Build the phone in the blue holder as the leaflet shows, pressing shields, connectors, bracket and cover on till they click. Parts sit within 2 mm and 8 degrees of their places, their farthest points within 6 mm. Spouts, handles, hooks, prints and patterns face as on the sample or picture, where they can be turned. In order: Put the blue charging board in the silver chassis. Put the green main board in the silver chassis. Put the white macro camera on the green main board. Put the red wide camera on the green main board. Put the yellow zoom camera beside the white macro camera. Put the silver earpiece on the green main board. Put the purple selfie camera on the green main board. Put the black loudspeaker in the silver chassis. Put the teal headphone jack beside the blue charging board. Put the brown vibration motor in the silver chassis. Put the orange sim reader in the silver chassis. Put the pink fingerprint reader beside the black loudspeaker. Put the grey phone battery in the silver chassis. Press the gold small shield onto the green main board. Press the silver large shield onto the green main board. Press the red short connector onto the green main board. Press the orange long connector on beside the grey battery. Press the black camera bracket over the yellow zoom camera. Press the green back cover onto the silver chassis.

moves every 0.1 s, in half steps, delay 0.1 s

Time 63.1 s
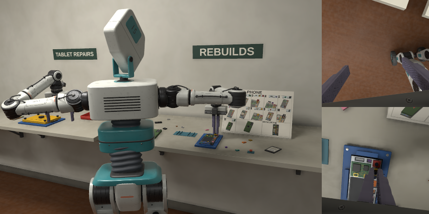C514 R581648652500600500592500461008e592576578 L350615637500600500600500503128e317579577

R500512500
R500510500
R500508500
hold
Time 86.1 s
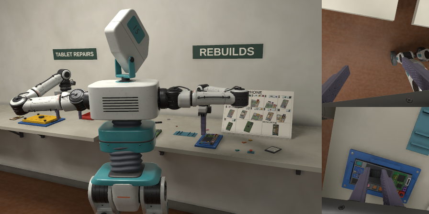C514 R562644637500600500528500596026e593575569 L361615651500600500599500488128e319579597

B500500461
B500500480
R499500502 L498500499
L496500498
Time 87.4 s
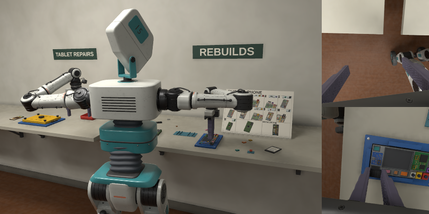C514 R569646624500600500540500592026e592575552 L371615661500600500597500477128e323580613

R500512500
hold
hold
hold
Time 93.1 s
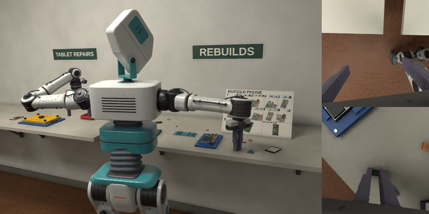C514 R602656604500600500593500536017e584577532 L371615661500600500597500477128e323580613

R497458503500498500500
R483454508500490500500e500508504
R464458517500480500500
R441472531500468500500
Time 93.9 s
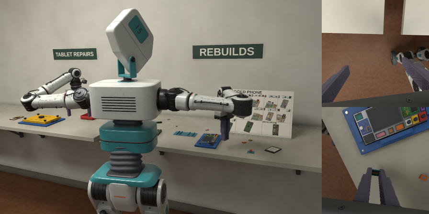C514 R584643614500600500577500564017e587576539 L371615661500600500597500477128e323579613

R399510552502454501500
R413516545499458502500
R429522537499464502500
R455520524501476503500
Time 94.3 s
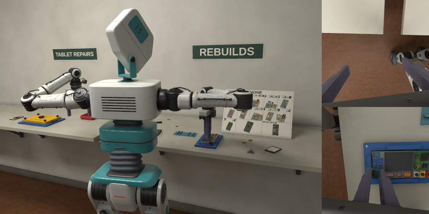C514 R562645625501600499551500586017e593574557 L371615661500600500597500477128e323579613

R477512512502486501500
hold
R499500502
hold
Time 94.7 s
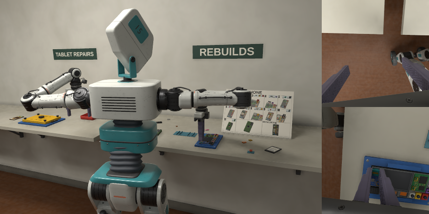C514 R556648628500600500540500592017e594574564 L371615661500600500597500477128e323579613

hold
R502508501
R502516501
R500518500
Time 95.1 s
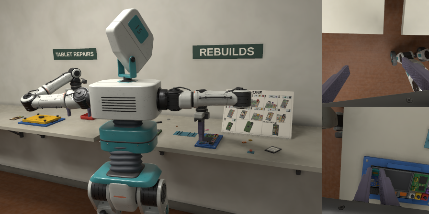C514 R556649629500600500540500592017e594574564 L371615661500600500597500477128e323579613

R501514498
R500510500
R500508500
hold
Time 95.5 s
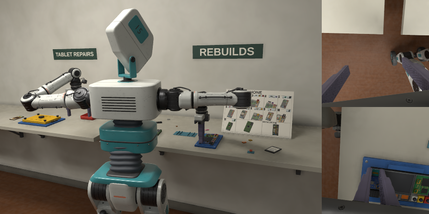C514 R556652628500600500540500592017e594575565 L371615661500600500597500477128e323579613

R500504500
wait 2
R500502500
R500500500499500502510
R500500500499500502505
hold
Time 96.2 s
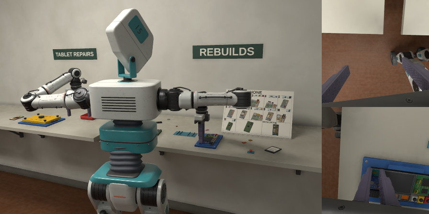C514 R556652628500600499540501592017e594575565 L371615661500600500597500477128e323579613

hold
hold
hold
R500498500
R500492500
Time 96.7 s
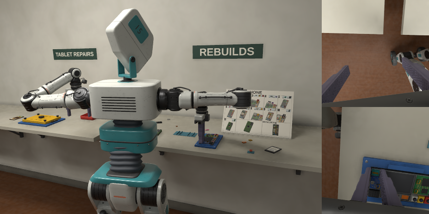C514 R556652628500600499540501592022e594575564 L371615661500600500597500477128e323579613

R500484500
R500472500
R500462500
R500466500
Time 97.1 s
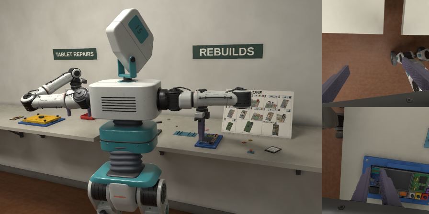C514 R556647628500600500540500592022e594574564 L371615661500600500597500477128e323579613

R500480500
R500492500500500500500
hold
hold
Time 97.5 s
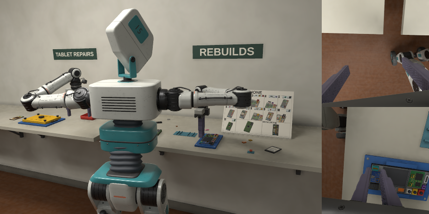C514 R556643628500600500540500592022e594574564 L371615661500600500597500477128e323579613

B500500502
B500500512
B500500528
L498500499 B500500541
B500500542
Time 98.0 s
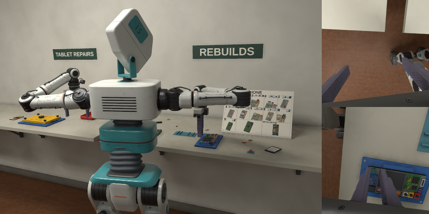C514 R554643631500600500538500593022e594574569 L369615659500600500598500479128e321579608

R499500502 B500500532
R500500500
R503500499 L502500501
hold
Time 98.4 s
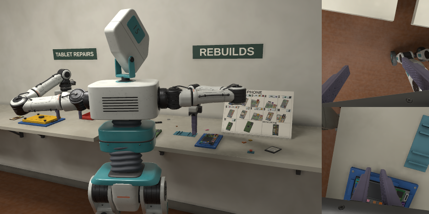C514 R547643642500600499527501596022e593574583 L359615649500600500599500490128e319580595

R500500500
hold
hold
hold
R499500506
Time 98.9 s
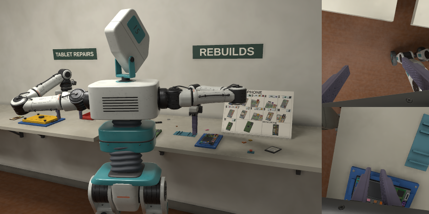C514 R548643641500600500528500596022e593574582 L360615650500600500599500490128e319579595

R494500519500502500503
R486500546
R477500573500504500504
R469500602
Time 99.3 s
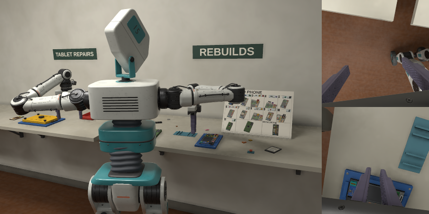C514 R546643646500600500528500596022e593574588 L360615650500600500599500490128e319579595

R463500621501504498500
R461500629503506499500e450494620
R461500629502506501500e443492611
R461498631502506501500
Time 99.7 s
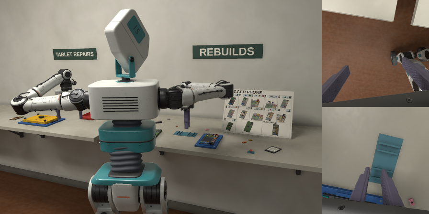C514 R538643675500600499533501595026e585573613 L360615650500600500599500490128e319579595

R461502631503506499500
R461510629503504499500
R463518626503504499500
R469526611504504500500
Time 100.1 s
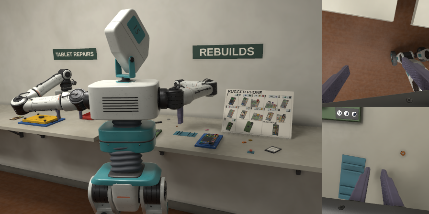C514 R530644699500600498536502593026e568574636 L360615650500600500599500490128e319580595

R474530589504504500500
R486522557
R494512530503502499500
R502506512
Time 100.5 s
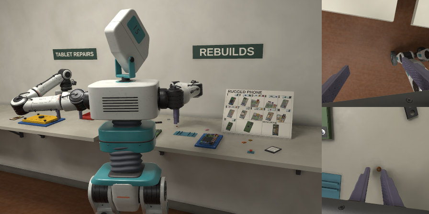C514 R524650719500600499539501592026e549577648 L360615650500600500599500490128e319580595

R503502503
hold
hold
hold
hold
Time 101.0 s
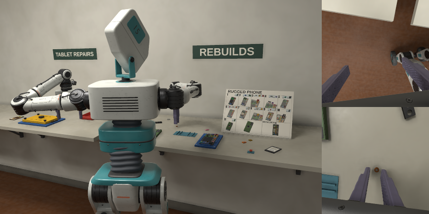C514 R524651720500600500539500592026e548577649 L360615650500600500599500490128e319580595

R499512502
R501524503
R501526503
R501520503
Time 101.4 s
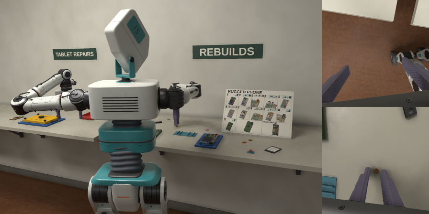C514 R524654720500600500539500592026e547579649 L360615650500600500599500490128e319580595

R499512502
R499508502
hold
hold
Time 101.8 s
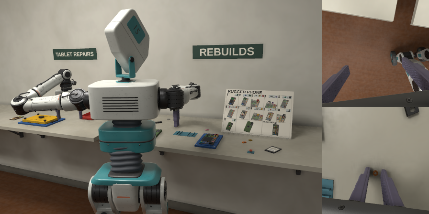C514 R524656721500600500539500592026e546580650 L360615650500600500599500490128e319580595

R500500500500500500483
hold
hold
hold
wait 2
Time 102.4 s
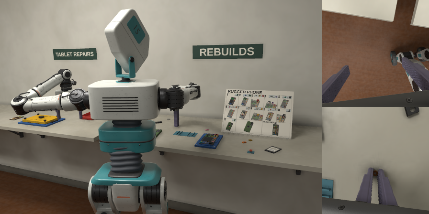C514 R524656721500600500539500592012e546580650 L360615650500600500599500490128e319580595

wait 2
R500492500
R500484500
R503470499
R504458495500504500500
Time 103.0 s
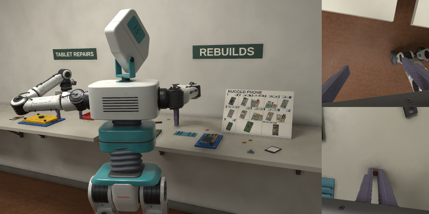C514 R524654721500600500539500592012e547580649 L360615650500600500599500490128e319580595

R510454482500514500500
R521458466500524500500
R540470439500538500500
R554484415499548502500
